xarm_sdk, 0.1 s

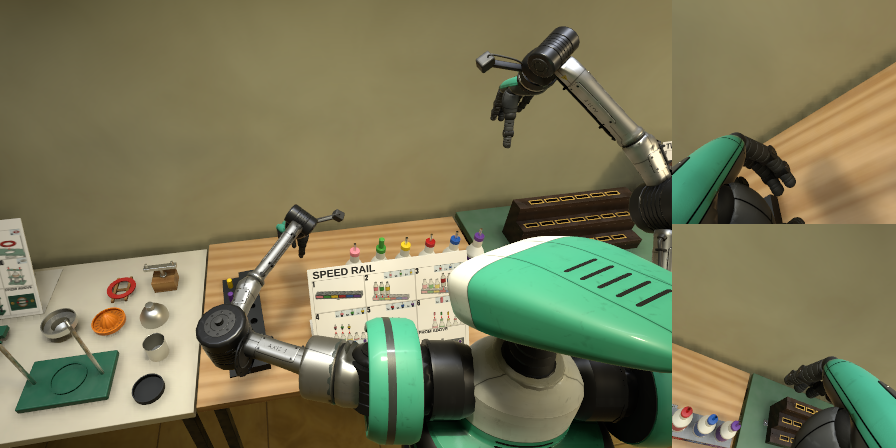R 496 -57 606, 0 0 -100, 100 -9 0, 96, tips 15 -12 123, 21 106 124, 4 106 125, -13 107 122, -28 104 102. L 544 404 196, -1 2 -100, -94 -33 0, 28, tips 15 -25 124, 23 -68 125, 6 -68 125, -10 -41 66, -22 -39 59. Base. Camera -322 283 1049, 75 1 -66, 1 -100 0
right.set_servo_cartesian([496.3, -57.3, 606.0, -179.8, 0.1, 85.0])
right.set_gripper_position(850)
right.move_thumb(14.9, -12.0, 123.1)
right.move_index(21.1, 105.6, 124.2)
right.move_middle(3.9, 106.3, 125.3)
right.move_ring(-12.5, 106.7, 121.6)
right.move_little(-28.1, 104.4, 102.2)
left.set_servo_cartesian([544.0, 403.6, 196.5, -179.9, 1.4, -70.4])
left.set_gripper_position(247)
left.move_thumb(15.0, -25.2, 124.4)
left.move_index(23.4, -67.9, 125.0)
left.move_middle(5.9, -68.2, 125.2)
left.move_ring(-9.9, -40.7, 65.8)
left.move_little(-21.7, -39.3, 59.4)
base.move(0.0, 0.0, 0.0)

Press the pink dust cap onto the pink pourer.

right.set_servo_cartesian([496.3, -57.6, 605.9, -179.8, 0.1, 85.0])
left.set_servo_cartesian([537.1, 450.7, 174.1, -180.0, 1.1, -60.7])
left.move_thumb(15.1, -24.7, 124.3)
left.move_middle(5.9, -67.6, 125.1)
left.move_ring(-10.0, -40.8, 65.8)
left.move_little(-21.5, -39.1, 58.9)
base.move(0.1, -0.1, 0.0)
